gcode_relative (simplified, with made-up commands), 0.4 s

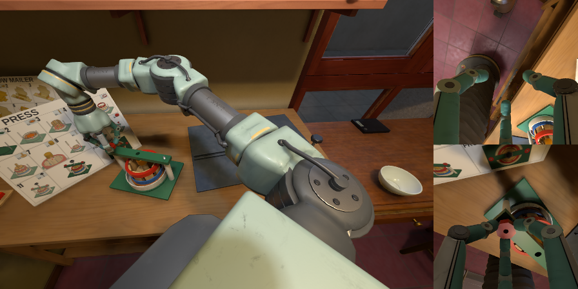R 624 -109 164, -1 1 -100, -69 -72 0, 25, tips 0 -21 146, 20 11 145, -17 8 146. L 473 296 218, 0 0 -100, 98 18 0, 60, tips 0 38 147, 33 -19 147, -33 -19 146. Base. Head -49 46. Camera 80 -59 582, 45 -53 -72, -76 -65 0

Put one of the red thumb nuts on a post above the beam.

T1 G91 G1 X1.4 Y0.9 Z-0.1 A-0.5 B0.1 C-37.2 S10.8
T2 G91 G1 X0.0 Y0.0 Z0.0 A0.0 B0.0 C0.0 S60.3
